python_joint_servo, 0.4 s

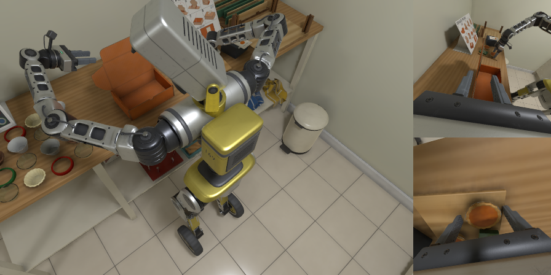R joints 100 67 -123 105 78 -56 43, 445 -347 31, 21 0 -98, 2 100 0, 91. L joints 85 36 -68 51 138 -84 106, 579 154 293, -1 -91 -42, -100 1 0, 40. Torso joints 450. Base. Camera -356 372 1007, 40 -37 -84, -66 -75 2
right.servo_j([1.738, 1.171, -2.149, 1.831, 1.369, -0.981, 0.743])
right.gripper.move(0.091)
left.servo_j([1.481, 0.636, -1.193, 0.894, 2.404, -1.474, 1.842])
left.gripper.move(0.040)
torso.move(0.450)
base.move(0.000, 0.000, 0.000)

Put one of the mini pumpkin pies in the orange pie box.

right.servo_j([1.729, 1.166, -2.150, 1.827, 1.363, -0.971, 0.748])
